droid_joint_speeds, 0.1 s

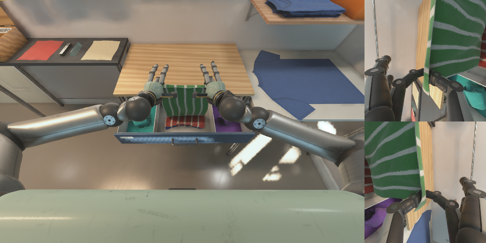R joints 41 50 -65 131 3 -65 70, 592 -105 1020, 89 21 -40, 41 1 91, 0, tips 0 -8 142, 23 78 145, 0 4 143, -23 87 141. L joints 54 50 -79 130 3 -68 80, 591 89 1018, 89 -21 -41, -42 0 -91, 0, tips 0 8 142, 23 -78 145, 0 -5 144, -23 -78 145. Torso joints 737. Base. Head 0 57. Camera 124 0 1450, 54 0 -84, 0 -100 0

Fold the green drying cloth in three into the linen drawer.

[0.11, -0.07, 0.08, -0.15, -0.05, 0.09, -0.02, 1.00, 0.000, 0.000, 0.000, 0.000, 0.000, 0.000, 0.000, 0.000, 0.000, 0.000, 0.000, 0.000, 0.04, -0.07, 0.21, -0.15, -0.27, 0.09, 0.11, 1.00, 0.000, 0.000, 0.000, 0.000, 0.000, 0.000, 0.000, 0.000, 0.000, 0.000, 0.000, 0.000, 0.006, 0.000, 0.000, 0.00, 0.00, 0.00]
